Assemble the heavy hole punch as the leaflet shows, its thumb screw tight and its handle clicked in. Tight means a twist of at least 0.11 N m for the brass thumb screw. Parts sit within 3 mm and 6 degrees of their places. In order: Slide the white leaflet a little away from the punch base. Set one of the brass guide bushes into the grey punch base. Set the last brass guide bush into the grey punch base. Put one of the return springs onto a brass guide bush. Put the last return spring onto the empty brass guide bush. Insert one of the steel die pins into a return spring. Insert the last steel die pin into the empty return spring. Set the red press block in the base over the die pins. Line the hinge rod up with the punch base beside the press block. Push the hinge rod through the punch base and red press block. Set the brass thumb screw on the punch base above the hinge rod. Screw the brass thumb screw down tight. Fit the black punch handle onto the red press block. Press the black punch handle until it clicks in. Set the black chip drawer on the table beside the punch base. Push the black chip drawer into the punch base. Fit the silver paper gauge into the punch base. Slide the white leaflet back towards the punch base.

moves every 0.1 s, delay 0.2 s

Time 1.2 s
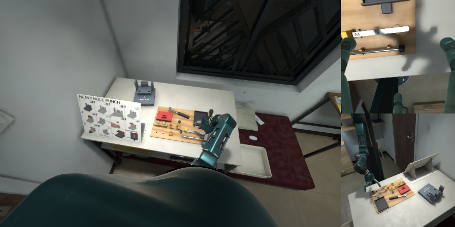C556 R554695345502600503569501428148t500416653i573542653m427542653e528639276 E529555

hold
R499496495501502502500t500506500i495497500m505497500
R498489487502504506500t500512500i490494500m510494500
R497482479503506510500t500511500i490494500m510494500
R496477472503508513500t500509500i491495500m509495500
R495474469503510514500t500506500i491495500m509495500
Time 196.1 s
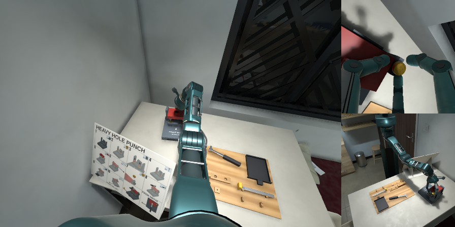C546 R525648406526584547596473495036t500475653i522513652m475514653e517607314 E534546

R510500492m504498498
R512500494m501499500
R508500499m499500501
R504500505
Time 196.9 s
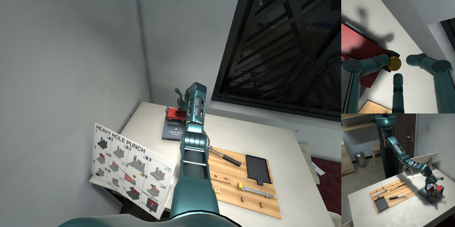C546 R529649406526585546596473495035t500473653i522513652m478513653e520607314 E534546

R506501506
R505500505
R498500506t500502499
R491499506
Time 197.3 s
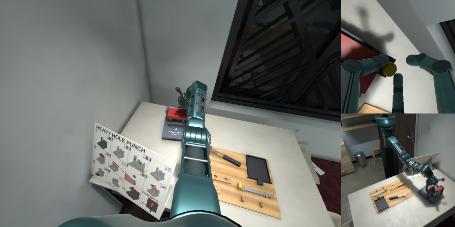C546 R531649408526585546596473495036t500473653i522513652m478513653e521602316 E534546

R491499502
R494500496
R495500493
R495500492
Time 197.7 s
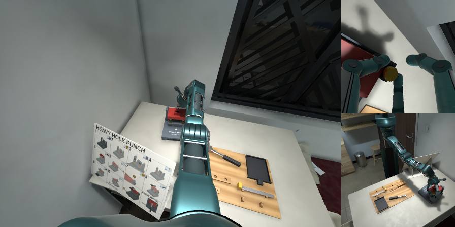C546 R528648409526585546596473495035t500475652i522513652m477513653e519601317 E534546

R494500494
R494501495m502499499
R493500497
R494500498
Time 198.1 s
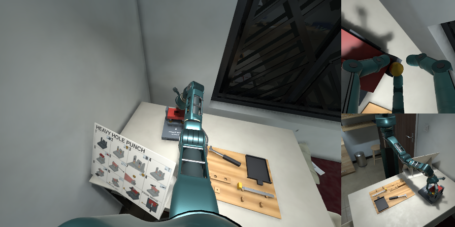C546 R526649407526585546596473495035t500475652i522513652m476514653e518606315 E534546

R499500496
R505500493m504498498
R510500492m504498498
R513500494m502499499
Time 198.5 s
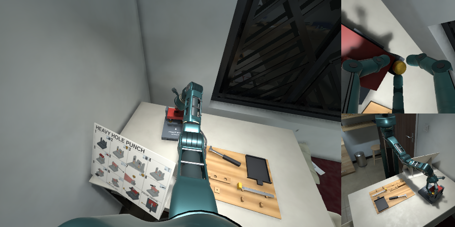C546 R526649405526585546596473495035t500475652i522513652m477513652e518609313 E534546

R508500499m500500501
R503500504m499501501
R500500507
R501500508t500500501
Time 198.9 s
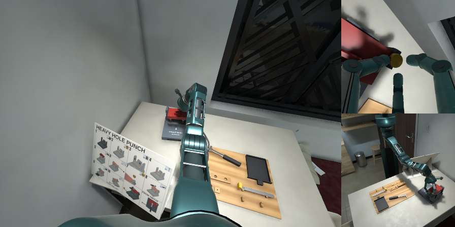C546 R529649404526585546596473495034t500474652i522513652m478513652e519609313 E534546

R503500508
R504500507
R505500506t500501499
R505500505
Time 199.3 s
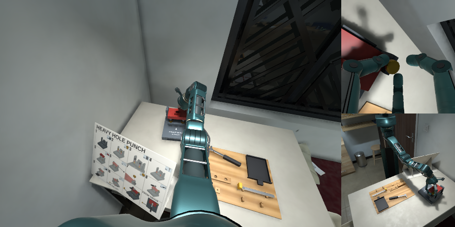C546 R530649407526585546596473495035t500473653i522513652m478513652e520604315 E534546

R498500506
R491499506t500502499
R490499502
R494500496
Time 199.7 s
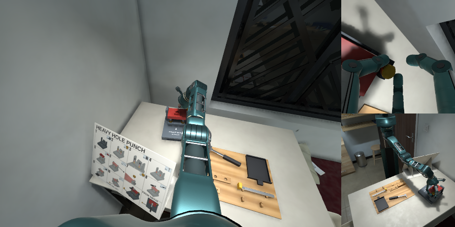C546 R529649410526585546596473495035t500474652i522513652m478513652e520600317 E534546

R496500493
R495501492
R494500494
R494500495
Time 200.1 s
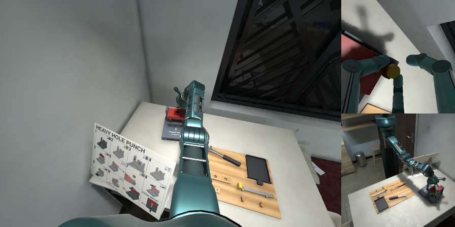C546 R527648408526585546596473495035t500474652i522513652m477513653e518604316 E534546

R493500497m502499499
R494501498
R500500496
R505500493m504497498
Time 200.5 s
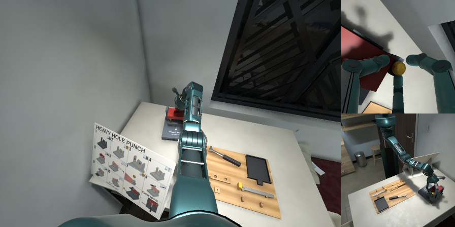C546 R525648406526584546596473495037t500474652i522513652m475514653e517607314 E534546

R510500492
R512500494m501499500
R508500499m499500501
R504500504
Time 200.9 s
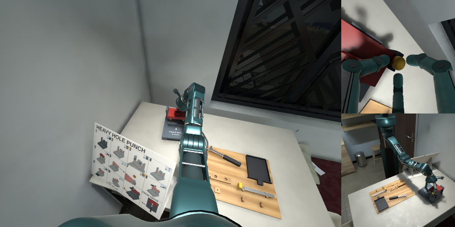C546 R529649403526585546596473495034t500474652i522513652m479512651e519610313 E534546

R501500507
R501499508
R502500508t500501500
R504500507
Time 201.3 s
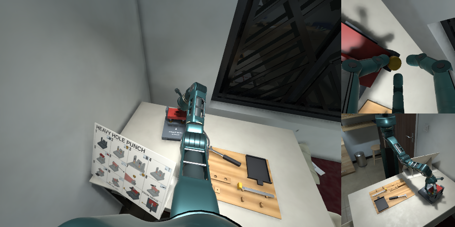C546 R529649406526585546596473495035t500474652i522513652m478513652e520607314 E534546

R505501506
R505500505
R501500504t500502500
R497499504
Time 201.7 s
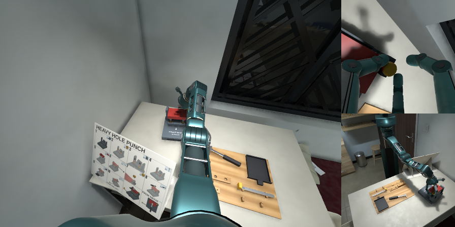C546 R531649408526585546596473495035t500473653i522513652m478513652e521602316 E534546

R496500502t500502500
R497500501t500501500
Rt500499500
Rt500499500
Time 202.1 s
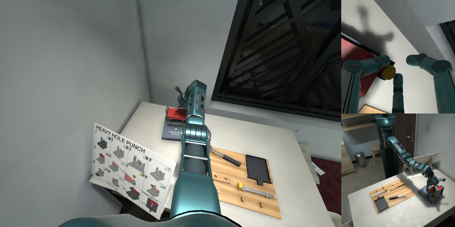C546 R530649409526585546596473495034t500475653i522513652m478513652e520600317 E534546

hold
hold
hold
R499500500
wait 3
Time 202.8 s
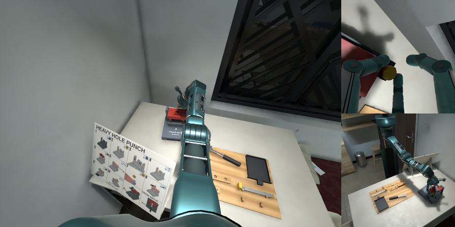C546 R529649410526585546596473495035t500474653i522513652m478513652e520600317 E534546

R499499498501498500500
R498499496502495500500
R498499495502491499500
R498498496502488499500
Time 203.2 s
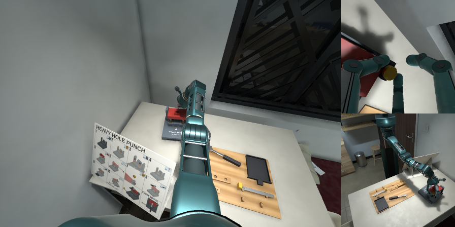C546 R529648409525584548596473497035t500474653i522513652m478513652e520603316 E534546

R499499497501484500500
R500500499500481500500
R500500500500479500500
R500500499500480500500
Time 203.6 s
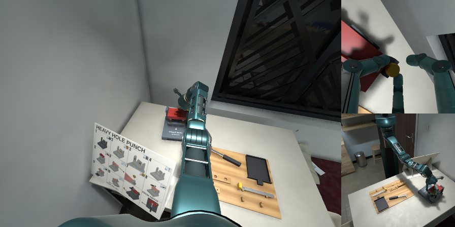C546 R528648408516583554595472515035t500474653i522513652m478513653e523602316 E534546

R500500499500487500500
hold
hold
hold
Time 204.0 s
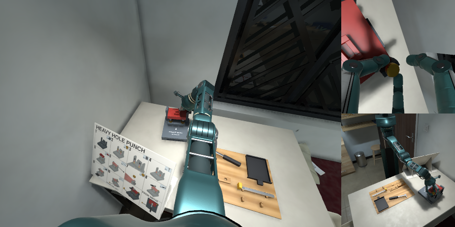C546 R527648408503583556589472537035t500474653i522513652m478513653e525596318 E534546

R500500500500501500500t500506500i496497500m505497500
R500501499500502500500t500511500i492495500m509495500
Rt500505498i494497498m506496498
R499501499500504500500t500507495i490494494m512493493
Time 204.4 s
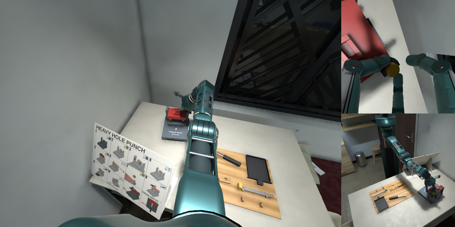C546 R528648408504583556589472535027t500479653i519511652m480511653e525597318 E534546

R499501500500513500500t500513492i485491490m519489488
R499501500500523501500t500514493i486492491m519489488
R498500500500528501500t500515493i489494494m520489489
R498500500500529500500i496497498
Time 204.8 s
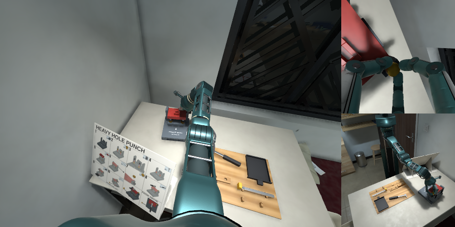C546 R528649407514583554594472519013t500480651i504502644m482510651e522603315 E534546

R498500500500529500500t500515493i499499500
R498500500500530500500i500500501
R498500500500530500500
R498500500500529500500
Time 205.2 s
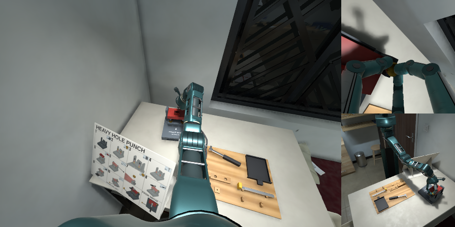C546 R528649407535583543594472478011t500480651i501501643m482510652e516608314 E534546

R498500500501529500500
R498500500501529500500i499499500m519488489
R498500500500529500500
R498500500500527500500
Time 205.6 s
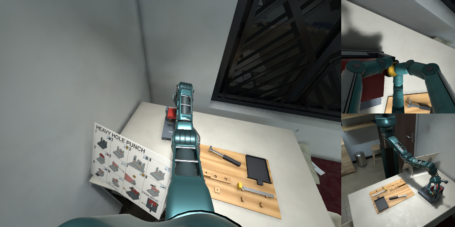C546 R529649407550583525576472441011t500480651i501501643m483510652e510604316 E534546

R498500500500517500500m519488489
Ri499499499m519487488
Ri499498499m519487488
Ri499498499m519487488
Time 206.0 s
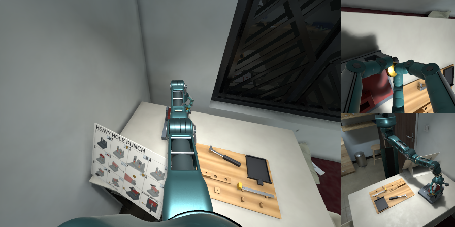C546 R529649406555583511558472424011t500480651i501501643m483510652e507595320 E534546

Rt500511495i499499499m514490492
Rt500504499i500499500m505497498
R499499500500499500500t500499500i501500500m499500500
R500499500500498500500t500499500i501501500
R500499500500495500500t500498499i502501500m499501499
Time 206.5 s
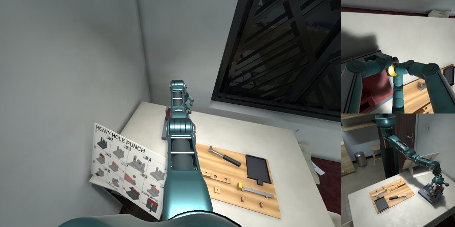C546 R529648407555583512559472424013t500479652i501501643m481511652e507596320 E534546

R500499500500483500500i502501500
R501499500500470500500i502501501
R502500499500462500500
R502500500500458500500t500501500
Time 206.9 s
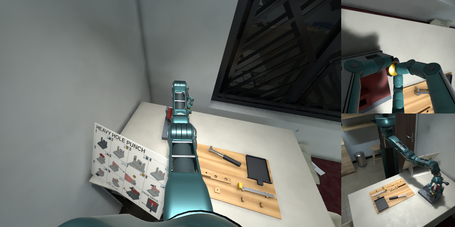C546 R529648407550583524575472440017t500477651i503502643m480512652e510604317 E534546

R502500500500457500500
R501500501500456501500
R501500501499458501500
R501500500499461500500
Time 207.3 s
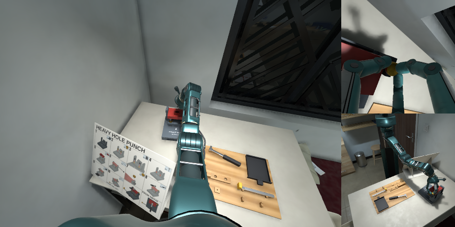C546 R528648408527583549596472495017t500478651i504502643m480512651e519607314 E534546

R500500500500468500500
R499500499500483501500
hold
hold
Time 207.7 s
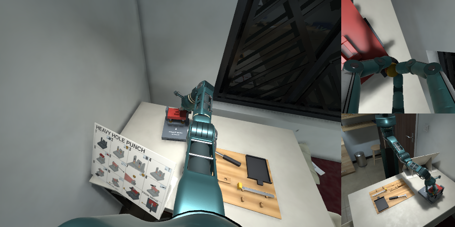C546 R528648408503583556589472536017t500478651i504502643m480512651e525596318 E534546

Rm500500501
Rt500501502i510506509m498501501
Ri509505509
R500501499500502500500t500502501
Rt500505500
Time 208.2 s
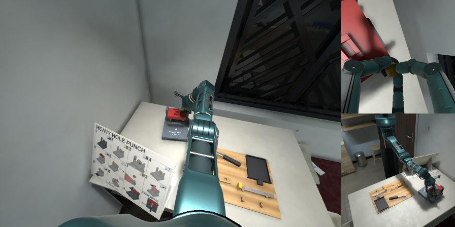C546 R528648408503583556589473536021t500479652i508505648m479512652e526596318 E534546

R500502499500507499500t500503499i499499499m503498499
R500500500500520499500t500507497i491495495m510494496
R500500500500531500500t500508496i490494494m511494495
R500500501500534500500i493496496m508495496
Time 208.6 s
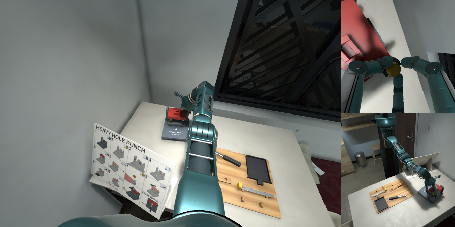C546 R528649407508583555592472528022t500481653i512507652m479512652e523602316 E534546

R501500500500535500500i497498499m508495496
R501500500500535500500t500510495i496498498m511493495
R501500500501535500500t500512495i494496497m513492494
R501500500501535500500t500513493i492495495m515491492
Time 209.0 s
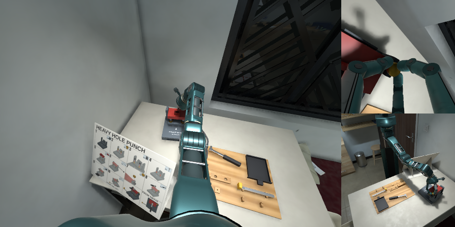C546 R528649407533583544594472481016t500481652i506503648m481511652e516608314 E534546

R501500499500535500500t500511495i495496497m512492494
R500500499500535500500t500512494i495496497m513491493
R500500499500529500500t500514493i493495496m515490492
R500500499500516500500t500516492i492494494m517488490
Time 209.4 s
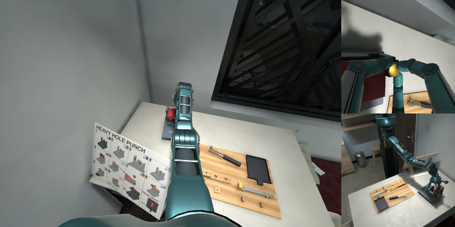C546 R529649407551583522573472437014t500481652i505503648m481511651e509601318 E534546

Rt500517491i491493493m518488489
Rt500515492i493494495m516488490
Rt500516492i493494495m516488490
Rt500510496i496496497m510492495
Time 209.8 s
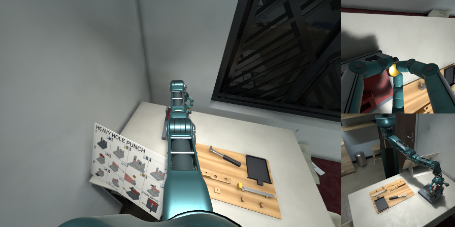C546 R529649406555583512558473423013t500482652i504503647m481511651e507596320 E534546

R500500499499499500500t500502499i499499499m502499499
R501499499499498500500t500499500i501500500m499500500
R501499499500498500500t500499500i501501500m499501500
R501498499500492500500t500499500i502501501m499501500
